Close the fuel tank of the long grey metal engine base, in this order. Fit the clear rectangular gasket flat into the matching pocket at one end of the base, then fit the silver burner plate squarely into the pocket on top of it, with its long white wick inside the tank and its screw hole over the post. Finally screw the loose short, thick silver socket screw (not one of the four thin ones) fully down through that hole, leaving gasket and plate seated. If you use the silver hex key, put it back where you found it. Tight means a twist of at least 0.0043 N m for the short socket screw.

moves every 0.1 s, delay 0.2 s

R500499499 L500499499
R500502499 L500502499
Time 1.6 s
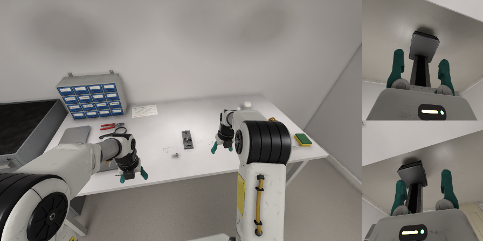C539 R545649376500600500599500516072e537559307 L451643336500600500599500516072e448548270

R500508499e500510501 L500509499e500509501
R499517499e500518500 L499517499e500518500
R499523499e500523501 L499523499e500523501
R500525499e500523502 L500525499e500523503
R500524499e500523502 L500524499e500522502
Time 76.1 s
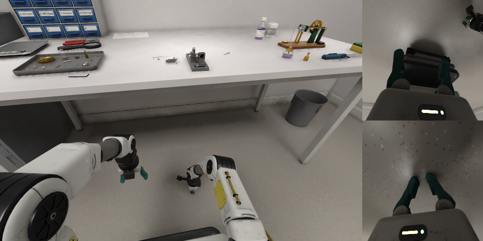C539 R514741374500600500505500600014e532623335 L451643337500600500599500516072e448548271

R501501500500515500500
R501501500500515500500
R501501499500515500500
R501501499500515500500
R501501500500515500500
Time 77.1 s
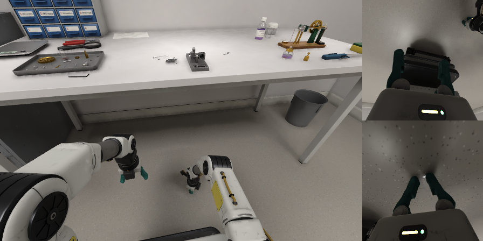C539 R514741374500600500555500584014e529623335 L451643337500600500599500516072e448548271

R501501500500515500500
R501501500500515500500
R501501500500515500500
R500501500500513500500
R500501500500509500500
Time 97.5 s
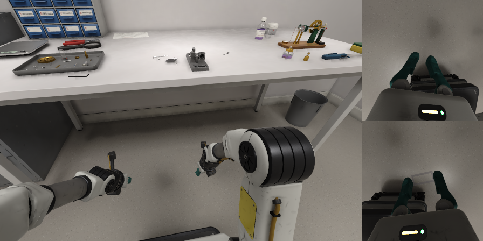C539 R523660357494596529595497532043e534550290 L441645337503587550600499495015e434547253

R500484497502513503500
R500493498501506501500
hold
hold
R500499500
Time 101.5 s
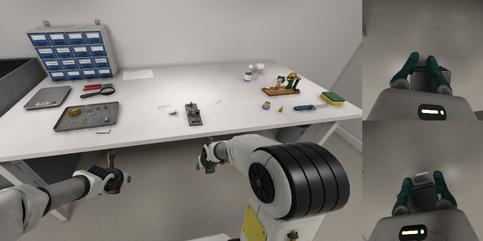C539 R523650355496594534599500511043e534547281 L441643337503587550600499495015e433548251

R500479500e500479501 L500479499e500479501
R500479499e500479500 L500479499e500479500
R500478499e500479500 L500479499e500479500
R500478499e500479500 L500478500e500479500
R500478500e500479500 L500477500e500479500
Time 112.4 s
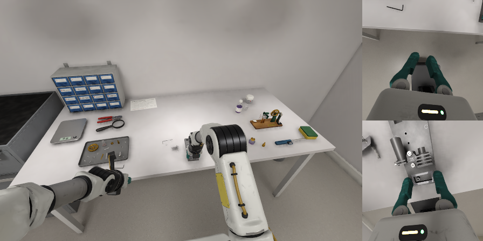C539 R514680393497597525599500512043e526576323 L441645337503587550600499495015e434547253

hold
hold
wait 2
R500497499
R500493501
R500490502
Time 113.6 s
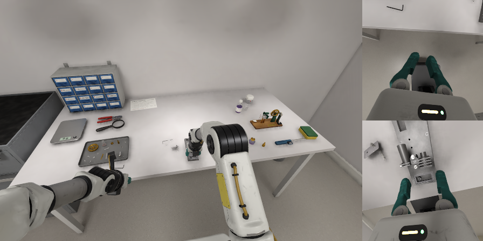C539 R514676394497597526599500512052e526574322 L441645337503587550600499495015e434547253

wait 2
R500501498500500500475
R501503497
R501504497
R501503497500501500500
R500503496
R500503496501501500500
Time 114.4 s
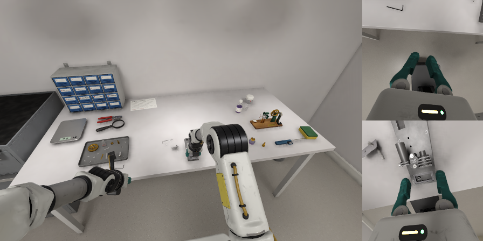C539 R514678393497597526599500512040e526575322 L441645337503587550600499495015e434547253

R500503498
R500503499
R501503499
R501502499
hold
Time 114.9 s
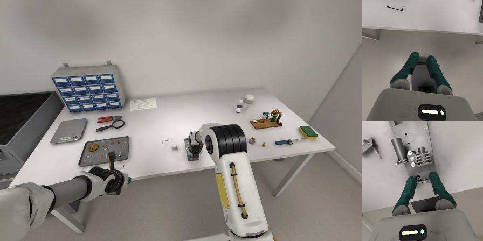C539 R514680392497596526599500510027e526575323 L441645337503587550600499495015e434547253

hold
R500499500
hold
R500499501
hold
R500499501
hold
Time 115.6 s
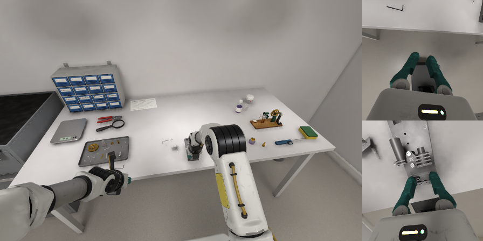C539 R514680393497596526599500510027e526576323 L441645337503587550600499495015e434547253

hold
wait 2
R500495500500500500525
R500491501
R500489502
R500489503
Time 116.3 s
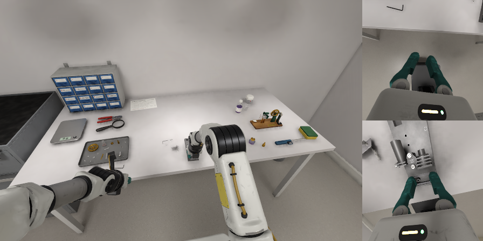C539 R514679393497596526599500510027e526575323 L441645337503587550600499495015e434547253

R500493502
hold
hold
R500499499
hold
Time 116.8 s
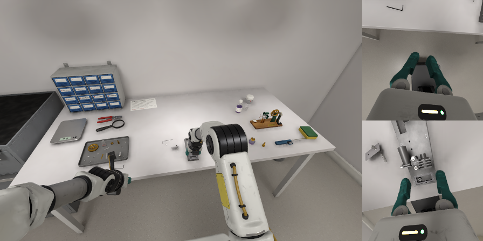C539 R514676395497596526599500510052e526574322 L441645337503587550600499495015e434547253

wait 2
R496488495
R490478491
R474481492
R458491497
R450498502
R453500506499499500504
R466501520498492500500
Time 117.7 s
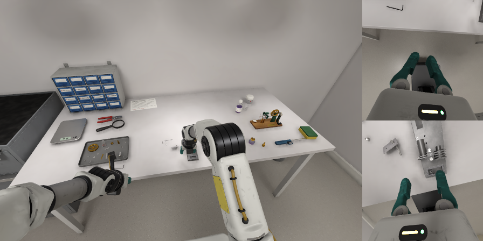C539 R501669393497596526599500510052e518573319 L441645337503587550600499495015e434547253

R481503535497486499500
R492506541497483500500
R497507539498484500500
R500509524499490500500
R501511509
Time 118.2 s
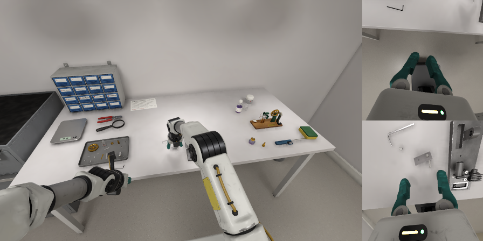C539 R488672407494598520596500529056e516593329 L441645337503587550600499495015e434547253

R501507501
hold
hold
hold
hold
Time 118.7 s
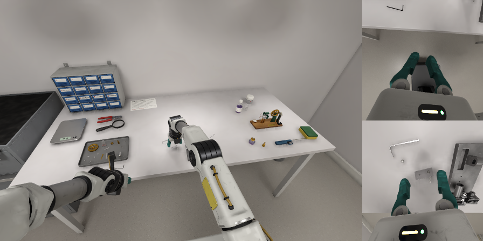C539 R488675411493598519594500534056e516599331 L441645337503587550600499495015e434547253

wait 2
R501509500
R501518501
R501519500500501500500
R500512499
R500505499
hold
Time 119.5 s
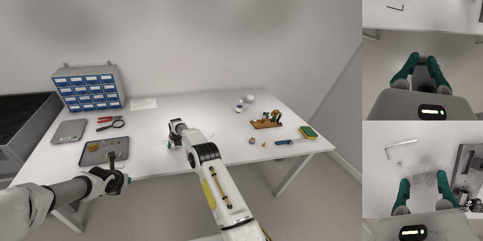C539 R488682412493598519594500534056e516604332 L441645336503587550600499495015e434547252

hold
R501500499501500500483
hold
hold
hold
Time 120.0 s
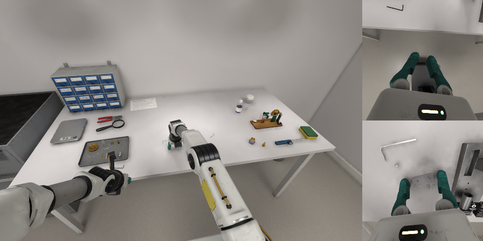C539 R488683412493598520594500534056e516604332 L441645337503587550600499495015e434547253

hold
hold
hold
R500498499500500500493
R500498499500500500504
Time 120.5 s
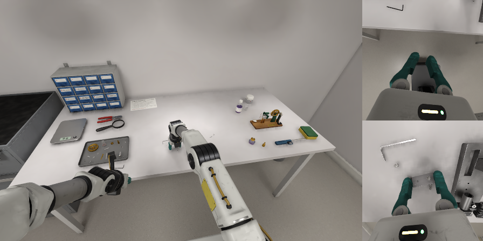C539 R488683412493598520594499534043e516604332 L441645337503587550600499495015e434547253

hold
R501499499
hold
hold
hold
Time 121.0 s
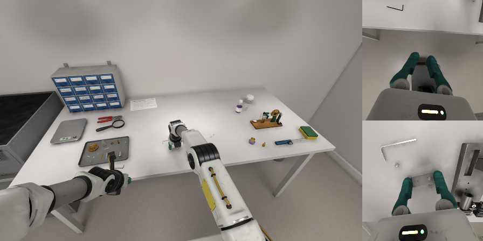C539 R488683412493598520594499534043e516604332 L441645337503587550600499495015e434547253

R500487499
R501475498
R502472494502501501500
R503477489505503501500
R504484482509507501500
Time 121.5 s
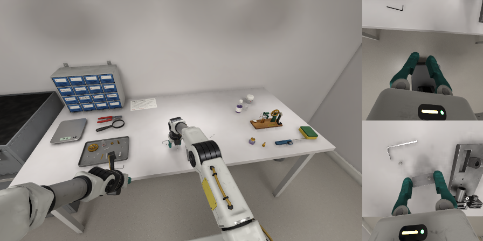C539 R488675411493597522594500533043e516596330 L441645336503587550600499495015e434547253

R506490475514509502500
R507494471516510503500
R508495469516510504500
R510496472515510504500
R514496476514509504500
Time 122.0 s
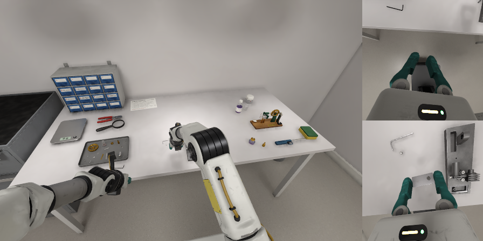C539 R491670399493589545598498518043e513574318 L441645337503587550600499495015e434547253

R523497487509505502500
R532499497
R539500503
R540500505500500500500
R532502504
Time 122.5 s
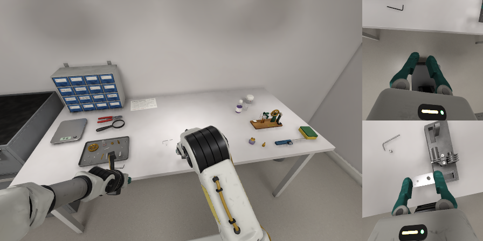C539 R504669394495582557599499510043e514568312 L441645337503587550600499495015e434547253

R522505502
R511508501
R504509500
R500506499
hold
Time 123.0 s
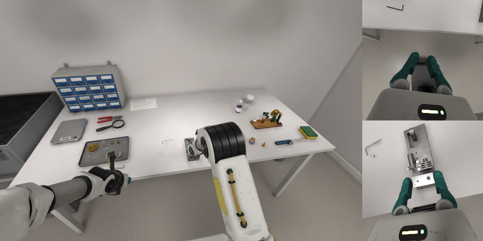C539 R514672395494582557599500510043e521569316 L441645337503587550600499495015e434547253

hold
hold
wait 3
R500503499
R500507498
R500510497497501500500
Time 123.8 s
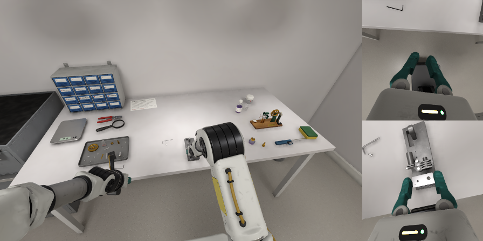C539 R513673395494582557599500510043e520569317 L441645337503587550600499495015e434547253

R500511496493501499500
R501509496490500499500
R501506496489499499500
R502504496489500499500
R501502497491500499500
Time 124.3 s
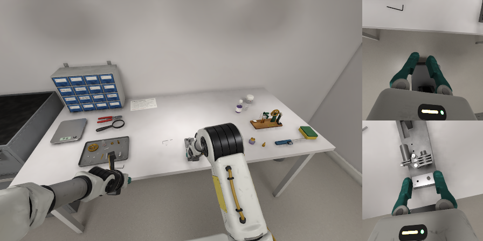C539 R513679394496588547600500510043e523572320 L441645337503587550600499495015e434547253

hold
hold
hold
hold
hold
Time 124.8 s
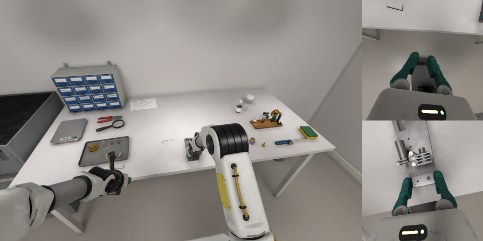C539 R514679393497592540600499510043e526573321 L441645337503587550600499495015e434547253

R501500498
hold
hold
hold
hold
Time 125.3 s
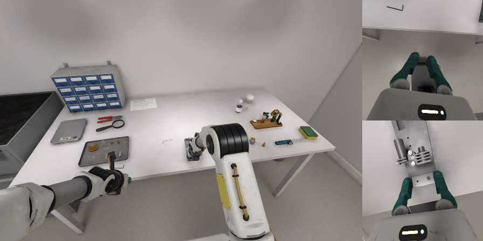C539 R514679393497592540600499510043e526573321 L441645337503587550600499495015e434547253

R500500500499500500500
R500501500498500500500
hold
hold
hold
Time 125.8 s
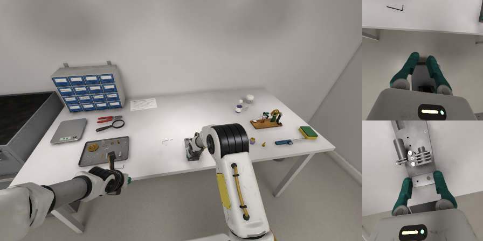C539 R514680393496592538600500510043e526574322 L441645337503587550600499495015e434547253

R500500499500500500510
R500500499500500500509
hold
hold
hold
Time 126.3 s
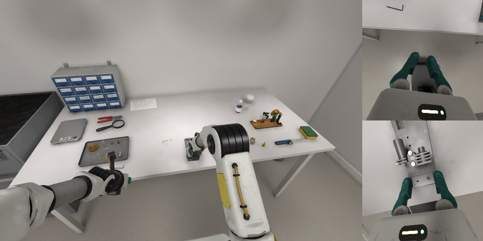C539 R514680393496593538600500510052e526574322 L441645337503587550600499495015e434547253

hold
hold
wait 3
R500492500
R500486499499500500460
R500487498495500499460e508496499
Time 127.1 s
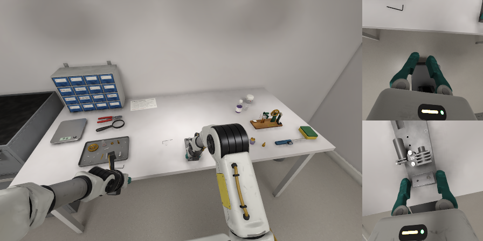C539 R514679393496592538600500510052e526573321 L441645337503587550600499495015e434547253

R499492498491500499460
R500497498488500499500
R499499497487500499460 L500499499
R499499497486500499477
R499499497486500499500
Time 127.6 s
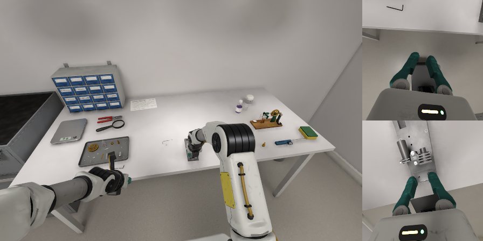C539 R513676392498597523600500510012e530574322 L441645337503587550600499495015e434547253

R499499497486500499500
R498500497487500499500
R499504498492500499500
R500508499
R501507499
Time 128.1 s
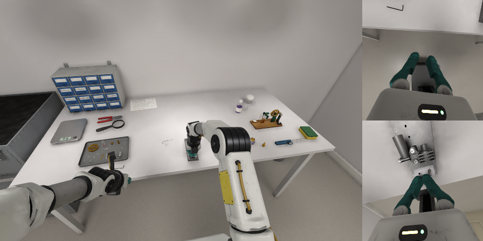C539 R513677391500600500600500510000e530581327 L441645337503587550600499495015e434547253

R501505498
R500503499
R500503499
R500503499
R500503499
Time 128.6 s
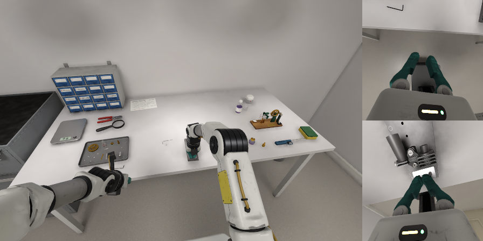C539 R513680391500600500600500510000e530583328 L441645337503587550600499495015e434547253

R500503499
R501503499
hold
hold
hold
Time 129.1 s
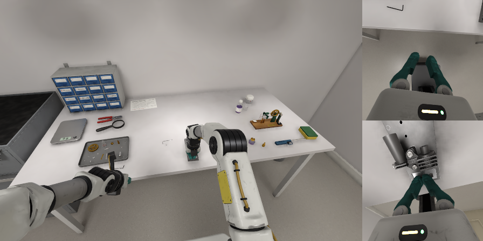C539 R513681391500600501600500510000e530584328 L441645337503587550600499495015e434547253

R500497499
R500493499
R500491499
R501491499500500500540
R501492501500500500540
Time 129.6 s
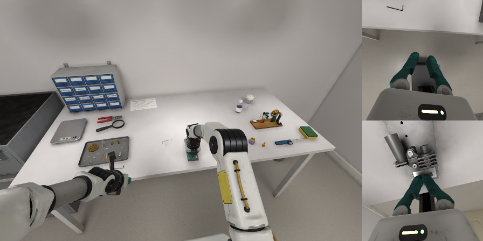C539 R513679391500600500600500510000e530583328 L441645337503587550600499495015e434547253

R502494502500500500540
R503496502500500500540
R503497502500500500539
hold
hold
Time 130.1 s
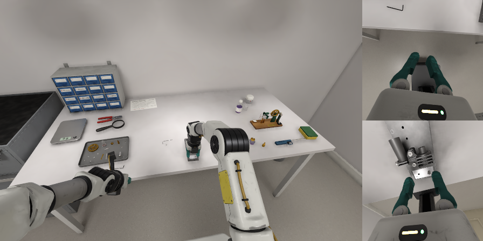C539 R514677392500600500600500510050e531582327 L441645337503587550600499495015e434547253

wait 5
R500502500500500500496
R500505500
R501507500
R501507500
R500505499
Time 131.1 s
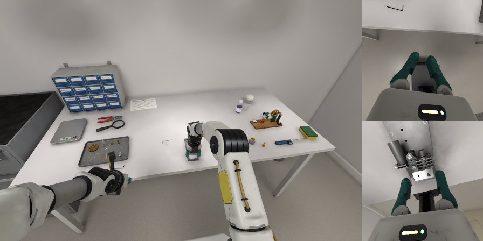C539 R514679392500600500600500510050e531584328 L441645337503587550600499495015e434547253

R500503499
hold
hold
hold
hold
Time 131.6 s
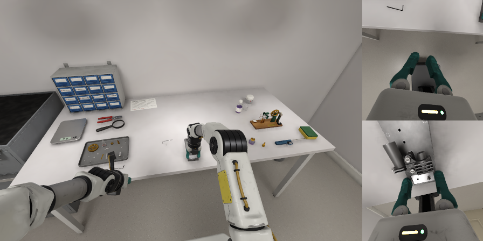C539 R514681393500600500600500510046e531585329 L441645337503587550600499495015e434547253

hold
hold
hold
hold
R499499499500500500491
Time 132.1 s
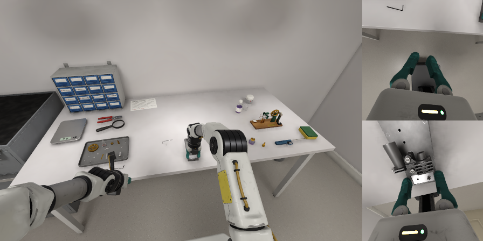C539 R514681393500600500600500510046e530585329 L441645337503587550600499495015e434547253

hold
hold
hold
hold
hold
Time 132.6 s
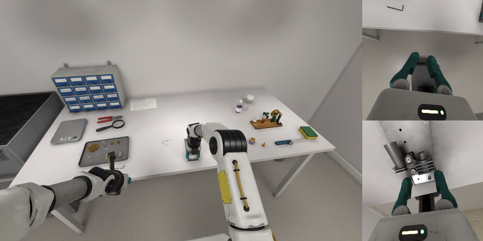C539 R514681392500600500600500510038e530585329 L441645337503587550600499495015e434547253

hold
hold
hold
R501500499
R501500498
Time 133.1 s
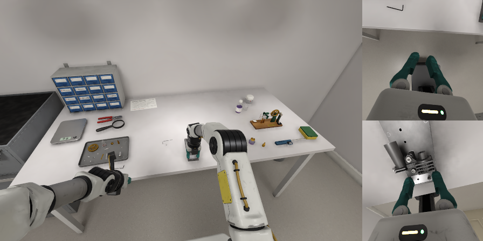C539 R514681392500600500600500510037e530585329 L441645337503587550600499495015e434547253

hold
hold
R501500499
hold
hold
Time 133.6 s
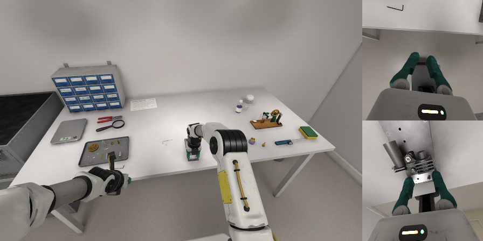C539 R514681392500600500600500510038e531585329 L441645337503587550600499495015e434547253

hold
hold
hold
hold
R501500498
hold
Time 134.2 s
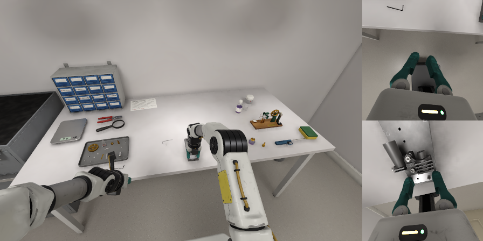C539 R514681392500600500600500510038e531585329 L441645337503587550600499495015e434547253

hold
hold
R501499499500500500512
R501498499
hold
R500498499
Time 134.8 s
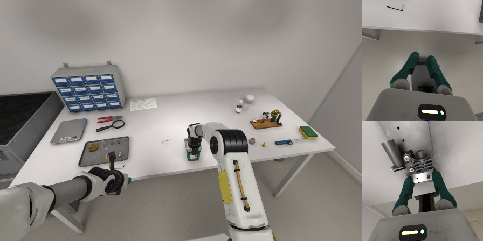C539 R514680392500600500600500510043e531584329 L441645337503587550600499495015e434547253

hold
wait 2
R499499500500500500495
R499499501
R499500501
R500501500
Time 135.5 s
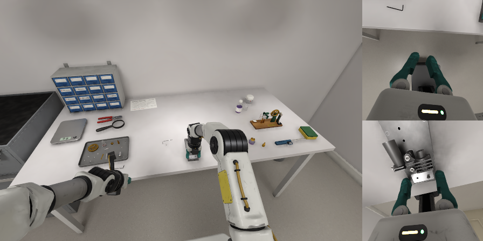C539 R514680392500600500600500510049e531585329 L441645337503587550600499495015e434547253

hold
hold
R500500499500500500493
hold
hold
